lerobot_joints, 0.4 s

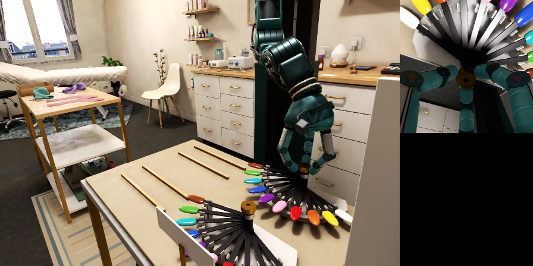R joints -33 11 84 25 -64 138, 409 266 92, 0 0 -100, -33 -94 0, 26, tips 0 -22 152, 19 11 153, -18 10 153. Torso joints 827. Base. Camera 942 424 377, -71 -61 -35, -63 77 -6
{"j1.pos": -33.2, "j2.pos": 11.2, "j3.pos": 84.2, "j4.pos": 25.4, "j5.pos": -64.1, "j6.pos": 137.9, "grip.pos": 18, "thumb_x.pos": 0.0, "thumb_y.pos": -21.9, "thumb_z.pos": 152.1, "index_x.pos": 18.6, "index_y.pos": 10.7, "index_z.pos": 152.5, "middle_x.pos": -18.2, "middle_y.pos": 10.5, "middle_z.pos": 152.7, "t1.pos": 827.0, "forward.pos": 0.0, "left.pos": 0.0, "turn_left.pos": 0.0}

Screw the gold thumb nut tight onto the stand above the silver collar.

{"j1.pos": -29.4, "j2.pos": 22.2, "j3.pos": 67.6, "j4.pos": 39.8, "j5.pos": -92.1, "j6.pos": 87.3, "grip.pos": 19, "thumb_x.pos": 0.0, "thumb_y.pos": -22.0, "thumb_z.pos": 152.1, "index_x.pos": 19.7, "index_y.pos": 11.8, "index_z.pos": 152.5, "middle_x.pos": -19.3, "middle_y.pos": 11.6, "middle_z.pos": 152.8, "t1.pos": 827.1, "forward.pos": 0.0, "left.pos": 0.0, "turn_left.pos": 0.0}
